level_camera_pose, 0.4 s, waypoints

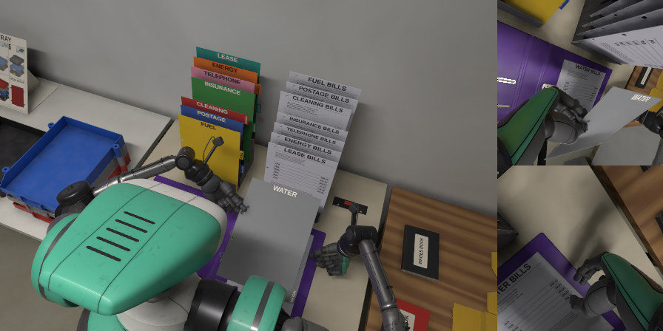R 233 1085 508, -76 63 12, 63 77 -9, 24, tips 15 27 124, 24 67 126, 7 67 126, -10 40 66, -21 39 59. L 9 944 595, 71 10 -69, -17 -93 -31, 0, tips 14 -41 124, 26 -51 125, 2 -51 124, -10 -40 61, -20 -37 56. Base. Camera 1137, 2 78 62, 100 -2 0
R558771377424563512563577491024t500500500i500500500m500500500r500500500l500500500 L502736399571510431483407469000t500500500i500500500m500500500r500500500l500500500 B500500500

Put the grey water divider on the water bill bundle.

R561744376407535506535590526024t500501500r500500499l500500501 Lt505470484i494515493m504512493l501500500
